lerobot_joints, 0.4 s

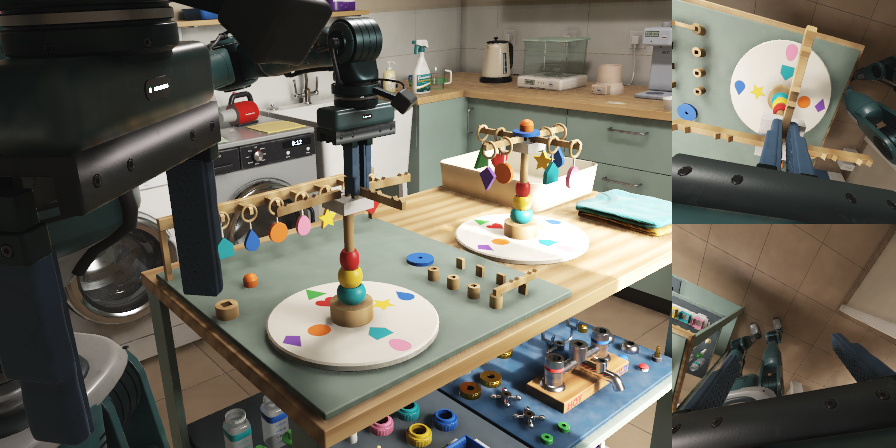R joints 123 66 -93 120 -64 107 -122, 339 -271 1237, 0 0 -100, 0 -100 0, 110. L joints 82 94 -72 129 -83 98 -4, 300 383 1110, -1 0 -100, -64 -77 1, 7. Torso joints 496. Base. Camera 488 -490 1372, -23 91 -34, 97 23 -5
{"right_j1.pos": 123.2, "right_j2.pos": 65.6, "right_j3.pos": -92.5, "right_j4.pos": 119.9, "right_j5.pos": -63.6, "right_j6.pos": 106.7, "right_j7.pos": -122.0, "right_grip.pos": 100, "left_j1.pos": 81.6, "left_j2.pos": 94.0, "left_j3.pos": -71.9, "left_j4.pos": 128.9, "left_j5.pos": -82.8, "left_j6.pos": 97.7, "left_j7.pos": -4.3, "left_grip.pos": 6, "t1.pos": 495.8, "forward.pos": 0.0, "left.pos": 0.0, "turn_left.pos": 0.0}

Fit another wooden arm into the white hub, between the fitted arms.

{"right_j1.pos": 123.2, "right_j2.pos": 65.6, "right_j3.pos": -92.5, "right_j4.pos": 119.9, "right_j5.pos": -63.6, "right_j6.pos": 106.7, "right_j7.pos": -122.0, "right_grip.pos": 100, "left_j1.pos": 80.6, "left_j2.pos": 94.4, "left_j3.pos": -72.7, "left_j4.pos": 129.2, "left_j5.pos": -83.9, "left_j6.pos": 96.0, "left_j7.pos": -4.6, "left_grip.pos": 0, "t1.pos": 495.9, "forward.pos": -0.2, "left.pos": 0.1, "turn_left.pos": 0.0}
